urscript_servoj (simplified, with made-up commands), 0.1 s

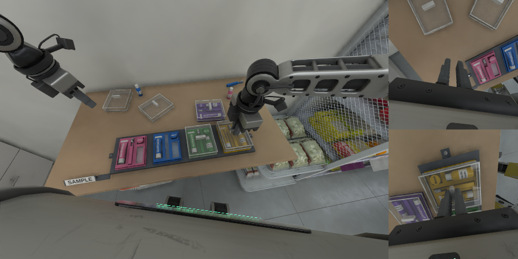R joints 91 35 -104 114 -95 77 153, 377 -107 49, 0 0 -100, -96 -28 0, 8. L joints 106 88 -103 119 91 -83 5, 368 378 136, 15 -7 -99, -42 -91 0, 14. Torso joints 393. Base. Head 7 56. Camera 110 8 432, 55 7 -83, 12 -99 0
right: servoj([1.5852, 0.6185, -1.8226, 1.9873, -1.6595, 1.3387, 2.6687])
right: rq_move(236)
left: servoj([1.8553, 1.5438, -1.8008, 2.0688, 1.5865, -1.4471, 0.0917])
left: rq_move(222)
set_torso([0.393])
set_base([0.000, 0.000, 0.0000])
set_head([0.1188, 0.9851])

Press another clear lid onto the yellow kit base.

right: servoj([1.5729, 0.6157, -1.8293, 1.9821, -1.6736, 1.3297, 2.6696])
right: rq_move(242)
set_base([0.000, 0.000, -0.0003])
